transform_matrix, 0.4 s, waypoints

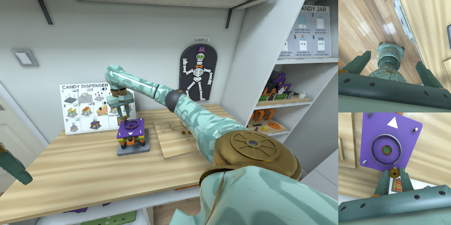R 597 -387 149, 0 1 -100, 33 95 1, 25. L 412 18 285, 0 0 -100, 0 -100 0, 110. Base. Head -60 32. Camera 144 -78 479, 43 -73 -53, -86 -51 0
right matrix: -0.946 0.325 0.001 0.597 0.325 0.946 0.010 -0.387 0.002 0.010 -1.000 0.149; gripper: 0.025
left matrix: 1.000 0.001 -0.001 0.412 0.001 -1.000 0.001 0.018 -0.001 -0.001 -1.000 0.285; gripper: 0.110
base: 0.000 0.000 0.000
head: -1.039 0.555

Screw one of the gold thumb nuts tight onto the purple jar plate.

right matrix: -0.945 0.327 0.001 0.613 0.327 0.945 0.001 -0.380 -0.001 0.001 -1.000 0.133; gripper: 0.016
left matrix: 1.000 0.001 0.000 0.412 0.001 -1.000 0.000 0.018 0.000 0.000 -1.000 0.285
